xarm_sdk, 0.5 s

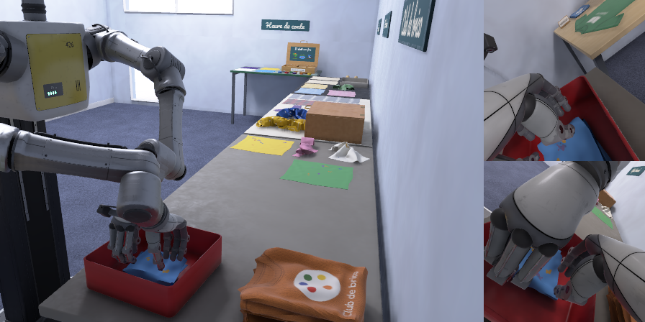R 639 -295 75, 0 2 -100, -1 100 2, 24, tips 15 31 134, 25 71 135, 6 71 135, -11 71 132. L 546 -304 76, 0 -1 -100, -1 100 -1, 24, tips 15 -30 134, 24 -71 135, 6 -70 135, -12 -71 131. Base. Camera 1042 -972 586, -30 90 -33, 95 32 3
right.set_servo_cartesian([638.5, -295.1, 74.6, 179.0, -0.1, -179.5])
right.set_gripper_position(197)
right.move_thumb(15.3, 30.7, 134.3)
right.move_index(24.7, 71.0, 135.2)
right.move_middle(6.4, 70.8, 135.0)
right.move_ring(-11.5, 71.3, 131.5)
left.set_servo_cartesian([545.8, -304.1, 75.6, -179.2, 0.1, -179.5])
left.set_gripper_position(199)
left.move_thumb(15.2, -30.2, 133.9)
left.move_index(24.4, -71.0, 135.0)
left.move_middle(6.4, -70.4, 134.9)
left.move_ring(-11.5, -71.1, 131.1)
base.move(0.0, 0.0, 0.0)

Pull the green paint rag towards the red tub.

right.set_servo_cartesian([638.4, -294.2, 124.7, 179.0, -0.1, -182.0])
right.move_thumb(15.1, 30.8, 134.3)
right.move_index(24.6, 71.0, 134.9)
right.move_middle(6.5, 71.0, 134.9)
right.move_ring(-11.5, 71.4, 131.5)
left.set_servo_cartesian([546.8, -290.5, 125.1, -179.2, 0.1, -178.5])
left.set_gripper_position(203)
left.move_thumb(15.1, -30.3, 134.0)
left.move_index(24.4, -70.9, 135.0)
left.move_middle(6.3, -70.9, 134.9)
left.move_ring(-11.5, -71.2, 131.1)
base.move(0.0, -0.1, 0.0)
